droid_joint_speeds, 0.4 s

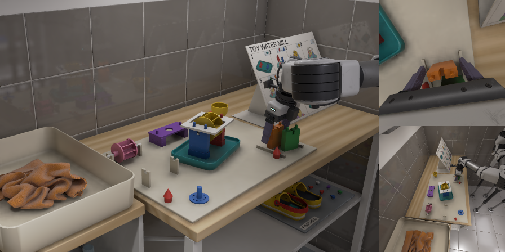R joints -75 93 103 140 109 73 -61, 593 29 44, 21 -2 -98, -11 -99 0, 83. Torso joints 640. Base. Camera 27 1183 590, 57 -73 -38, -78 -62 2

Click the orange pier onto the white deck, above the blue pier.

[0.01, -0.01, 0.01, 0.00, 0.01, 0.00, 0.00, 0.31, 0.000, 0.000, 0.000, 0.000]
